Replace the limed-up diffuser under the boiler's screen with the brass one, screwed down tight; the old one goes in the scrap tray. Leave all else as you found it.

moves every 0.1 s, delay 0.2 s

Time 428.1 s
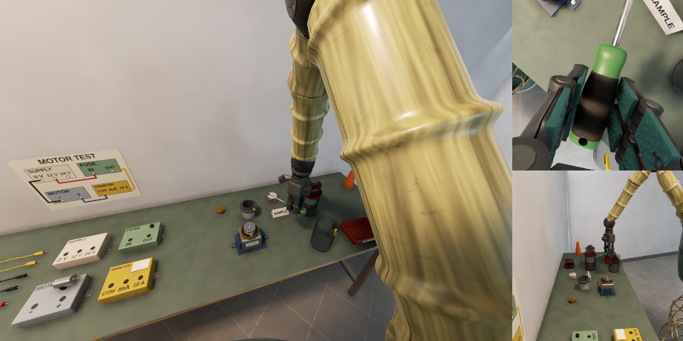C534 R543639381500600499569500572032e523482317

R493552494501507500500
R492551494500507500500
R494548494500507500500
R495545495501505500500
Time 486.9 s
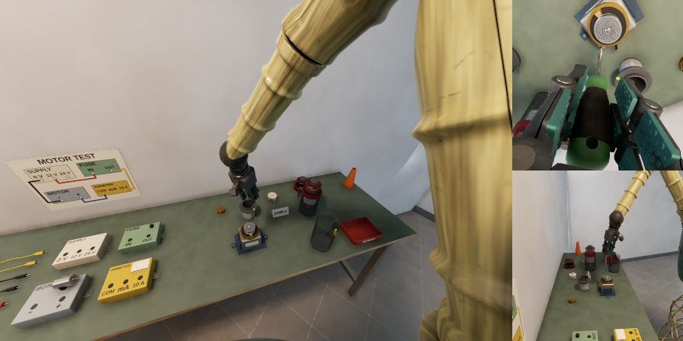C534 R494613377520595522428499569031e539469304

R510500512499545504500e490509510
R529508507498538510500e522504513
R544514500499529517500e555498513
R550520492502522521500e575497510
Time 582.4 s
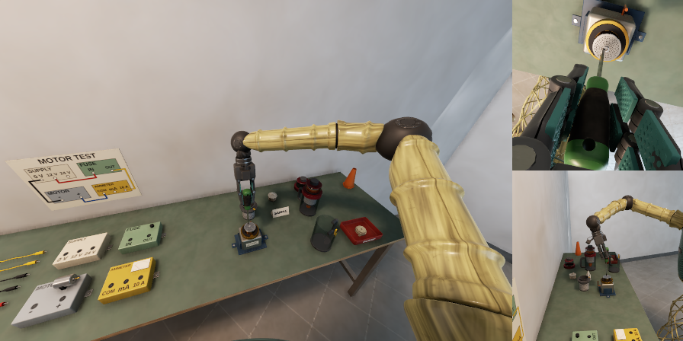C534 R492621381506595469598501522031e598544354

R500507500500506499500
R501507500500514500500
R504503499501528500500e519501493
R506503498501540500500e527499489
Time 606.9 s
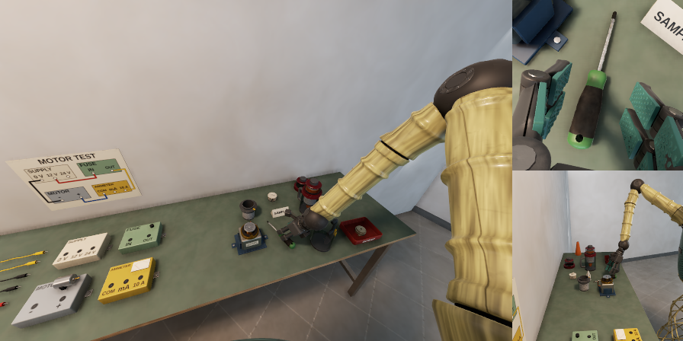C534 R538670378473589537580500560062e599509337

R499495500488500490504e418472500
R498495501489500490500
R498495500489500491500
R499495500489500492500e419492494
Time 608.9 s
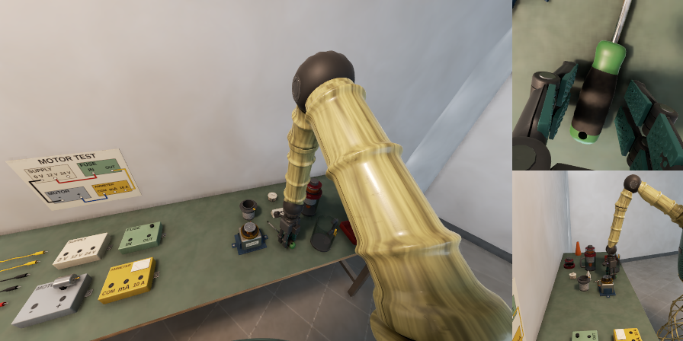C534 R540684377500600500581500559051e534510344

R499499500500500500460
R499499500500500500460
R500500500500500500460
R500500500500500500465
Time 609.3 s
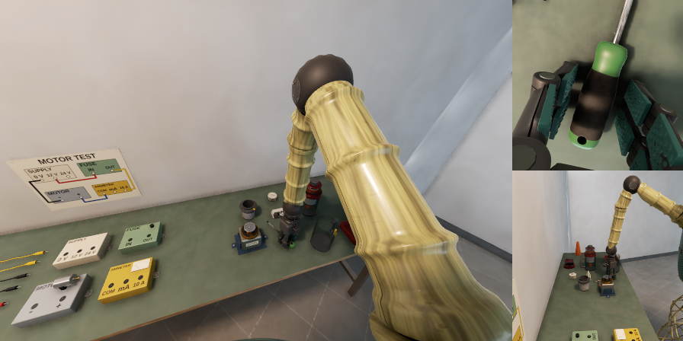C534 R539685377500600500581500559045e534511345

hold
hold
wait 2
R500485500
R500469500
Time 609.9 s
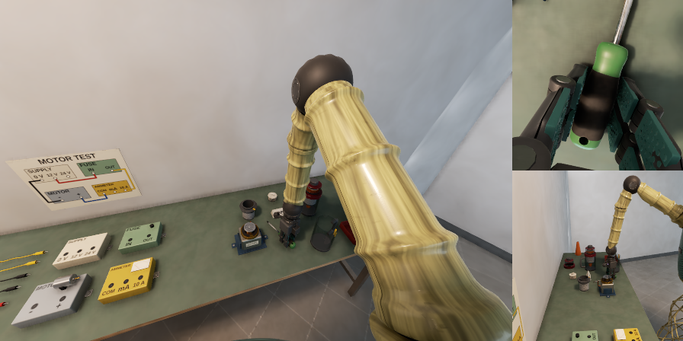C534 R539685377500600500581500559032e534511345

R502457501500498500500e499466477
R504453502500495500500e501464474
R506449505500494500500e502463471
R507448506500493500500e502464469
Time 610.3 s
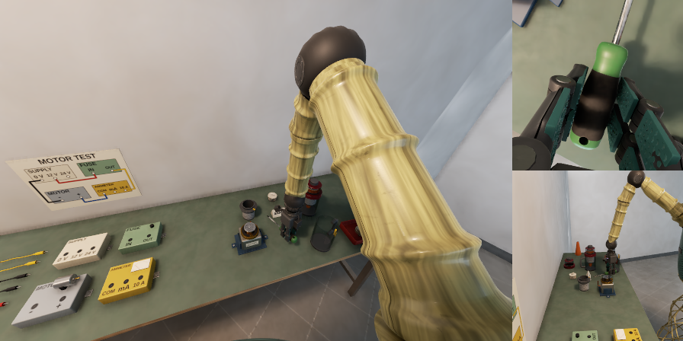C534 R540668377500600500578500562032e534498336

R507447506500492500500e502467468
R507447506500492500500e503469467
R507447506499492499500e504471468
R507448507499493499500e506473470
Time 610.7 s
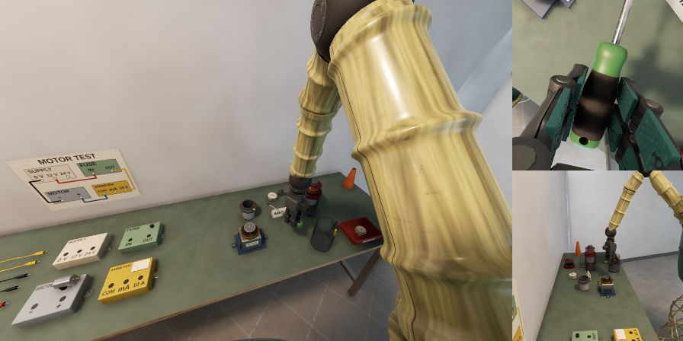C534 R543645380500600501571500571032e535482321

R510453510500493500500e508478474
R514458513500492500500e512484480
R519466517500492500500e517490488
R523474521500492500500
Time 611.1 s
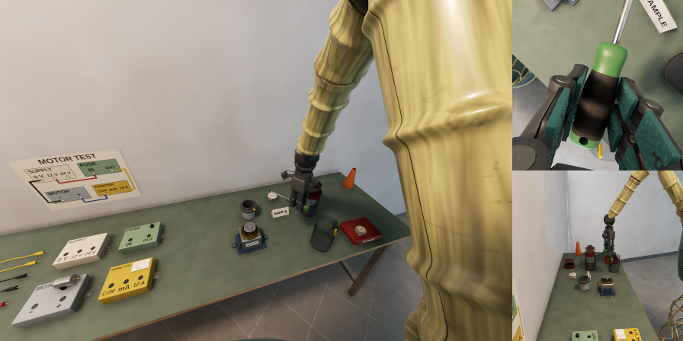C534 R548624384500600500562500578032e539472310

R528482526500493500500
R533489530500493500500
R536495533500492500500
R539498535501492500500
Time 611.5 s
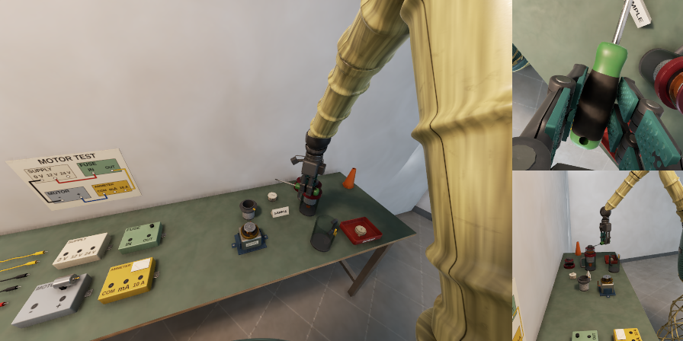C534 R560615395500600500552500585032e549472311

R540500536501493500500
R540500536501493500500e533518521
R539500536501492500500e533519520
R540500535501492499500e531521520
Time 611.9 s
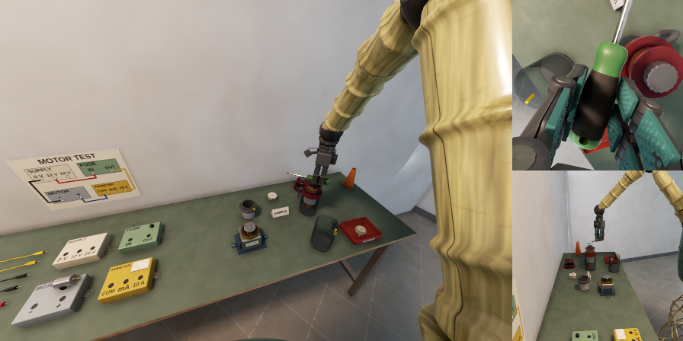C534 R578615411500600500542501591032e563480320

R540500535500493499500
R539499536501493500500
R539499536501492500500
R539499535501492500500
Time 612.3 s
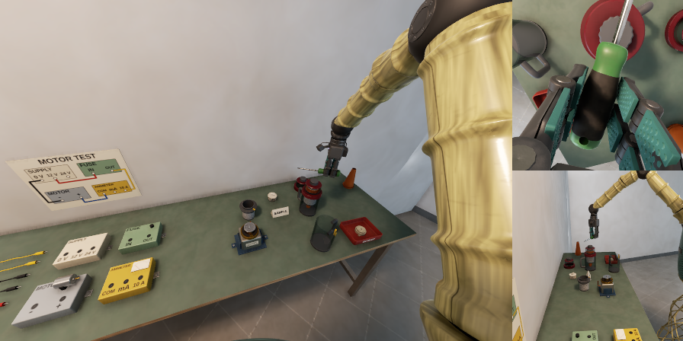C534 R595615427500600499531501595032e576490329

R539500535501492500500
R538501535501493500500
R536504533501493499500
R534508531501492499500
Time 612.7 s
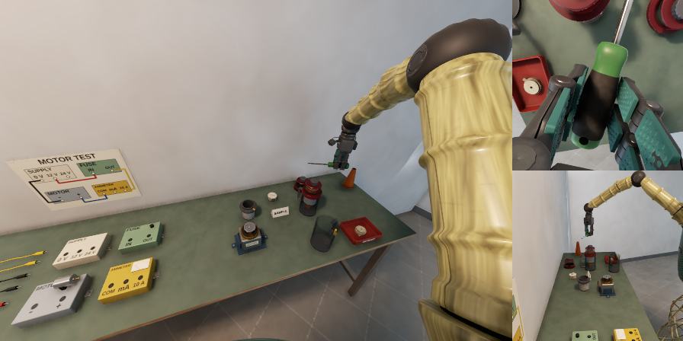C534 R613615442499600499520501598032e587504338

R529515527501492500500
R524523523501492500500
R519532518501493500500
R514539514501493500500
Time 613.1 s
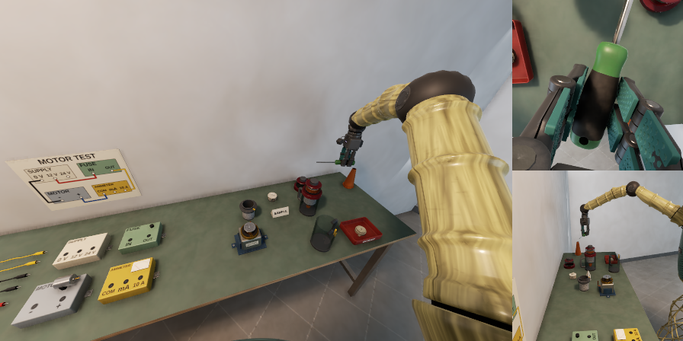C534 R627621455500600499508501600032e595523346

R509545510501492500500
R506550507501492500500e509538510
R505552506501492500500e508540510
R505553506501492500500e506543510
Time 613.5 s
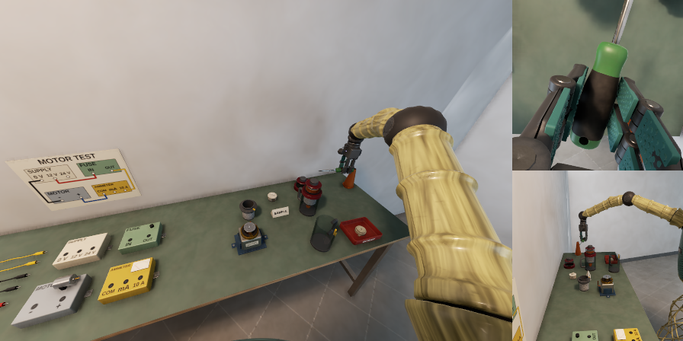C534 R632641460500600499496501600032e599540352

R505553506501493500500
R505552505500493500500
R503549505500494500500
R502546504501495500500
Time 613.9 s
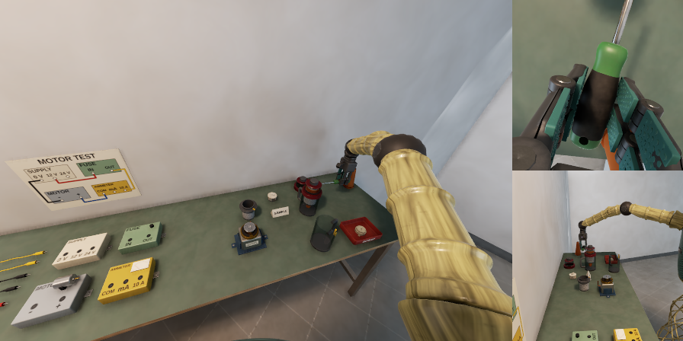C534 R635664462500600499484501599032e601561356

R501540502
R499533500501499500500
R498521499
R498510499
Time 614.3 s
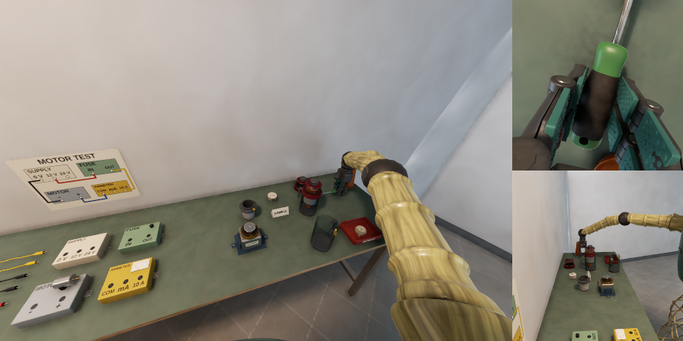C534 R636682463500600500480500598032e600580357

R499502500
hold
hold
R499501500500500500518
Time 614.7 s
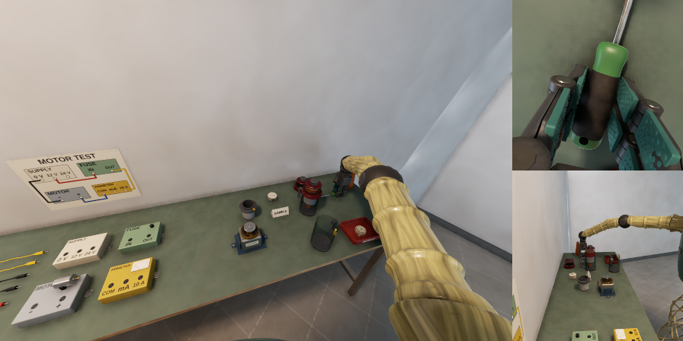C534 R636685464500600500480500598032e600582358

hold
hold
hold
R499499499
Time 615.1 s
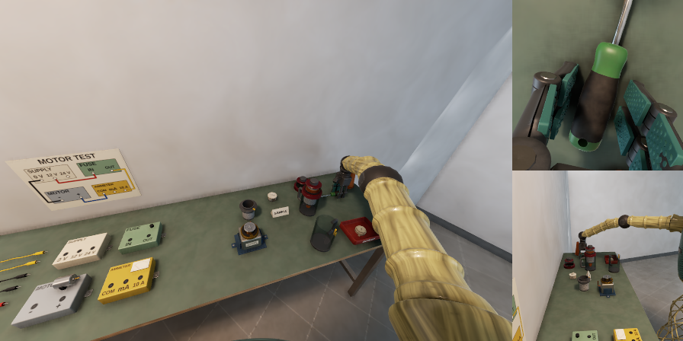C534 R636685463500600500480500598050e600583357

hold
hold
hold
R500485500
R499470499500501501512
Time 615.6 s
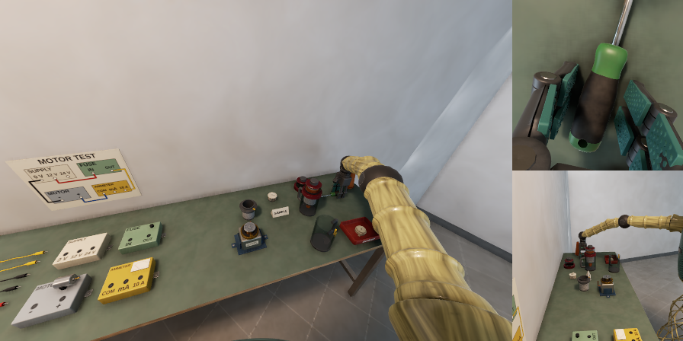C534 R636685463500600500480500598050e600582358

R497459496499504503500
R496458491499508505534
R495455488499512509500
R494453484499516513539
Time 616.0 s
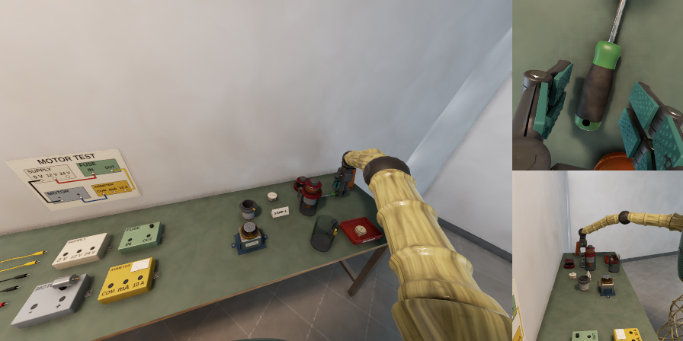C534 R636673462497600500484500599065e602567356

R492451482499518514500
R492453483500517513500
R494470490500511509500
hold
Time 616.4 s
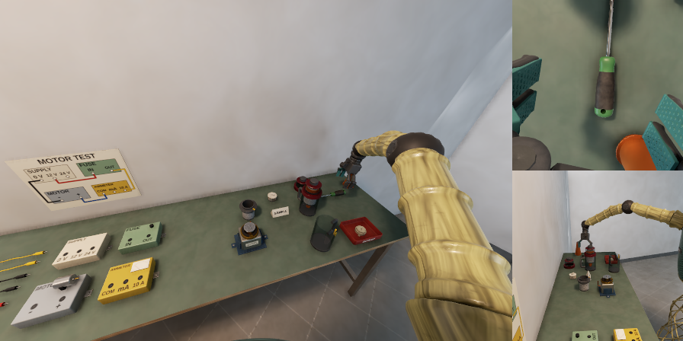C534 R633653456480598502508499600112e610545349

hold
hold
hold
R499497498
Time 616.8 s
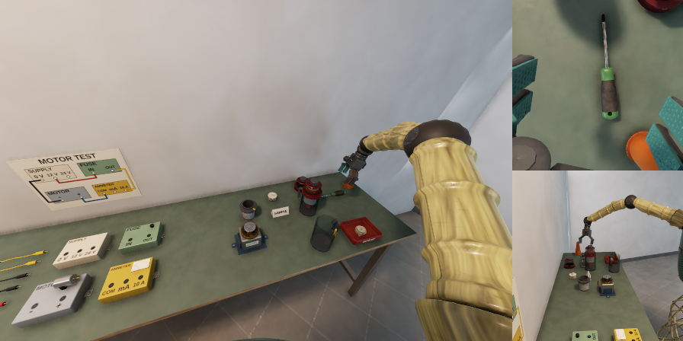C534 R632648454475597504514500599112e612543347

hold
hold
hold
hold
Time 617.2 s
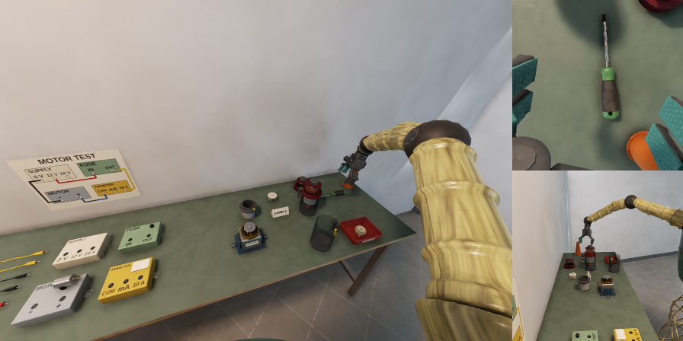C534 R632648454474597504514500599112e612543348

hold
hold
hold
hold
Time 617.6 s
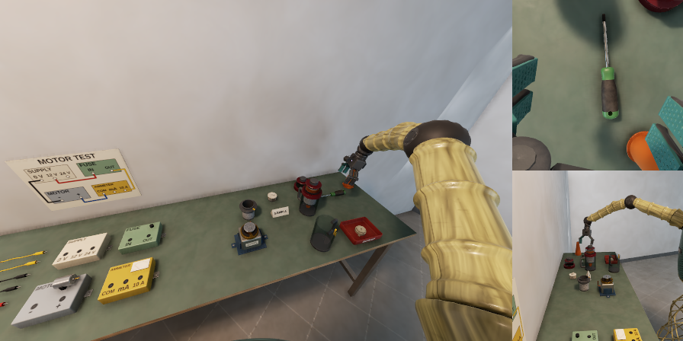C534 R632648454474597504514500599112e612543347

hold
hold
hold
hold
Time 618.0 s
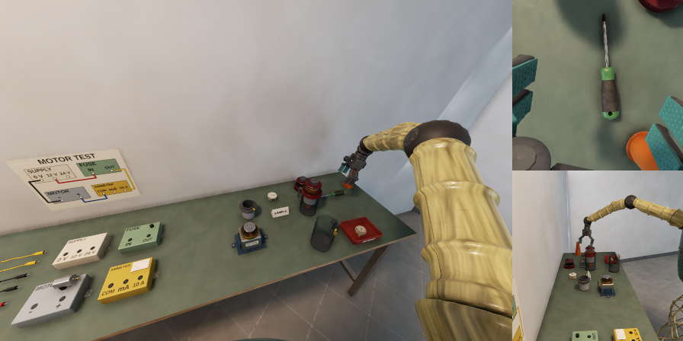C534 R632648454474597504514500599112e612543347

hold
hold
hold
hold
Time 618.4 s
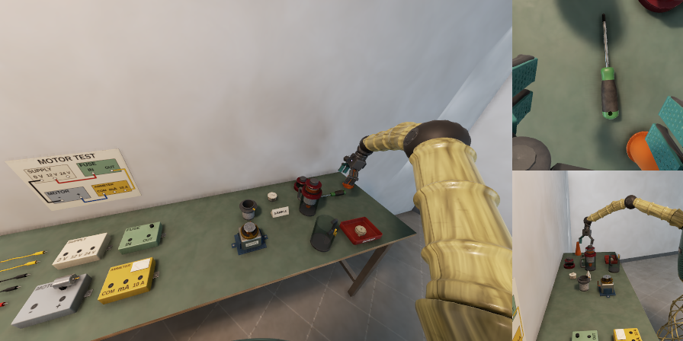C534 R632648454474597504514500599112e612543347

done
